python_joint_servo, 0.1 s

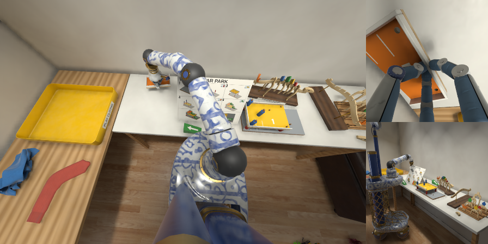R joints -21 73 41 49 -46 65 -79, 592 381 73, 9 2 -100, -69 72 -5, 0, tips 0 -5 145, 10 6 146, -5 3 145. Torso joints 524. Base. Camera -1 156 785, 40 3 -92, 7 -100 0
arm.servo_j([-0.369, 1.281, 0.708, 0.850, -0.799, 1.129, -1.386])
arm.gripper.move(0.000)
arm.move_thumb(0.000, -0.005, 0.145)
arm.move_index(0.010, 0.006, 0.146)
arm.move_middle(-0.005, 0.003, 0.145)
torso.move(0.524)
base.move(0.000, 0.000, 0.000)

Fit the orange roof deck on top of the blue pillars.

arm.servo_j([-0.368, 1.257, 0.713, 0.851, -0.791, 1.151, -1.390])
arm.gripper.move(0.036)
arm.move_thumb(0.000, 0.021, 0.125)
arm.move_index(-0.023, -0.014, 0.116)
arm.move_middle(0.026, -0.016, 0.114)
